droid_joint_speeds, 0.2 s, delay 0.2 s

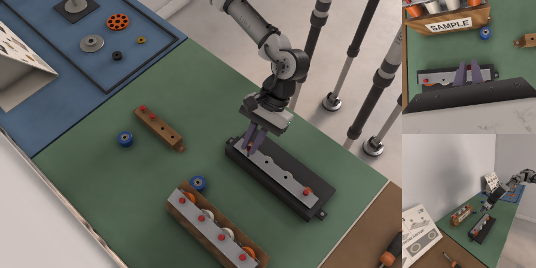R joints 37 96 -94 131 57 -75 -101, 679 215 122, 54 19 -82, 36 -93 1, 12. Torso joints 632. Base. Camera 990 577 986, -23 -45 -86, -86 51 -4

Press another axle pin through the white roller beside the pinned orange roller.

[-0.40, -0.04, -0.03, -0.03, -0.06, -0.12, 0.15, 1.00, 0.000, 0.000, 0.000, 0.00]
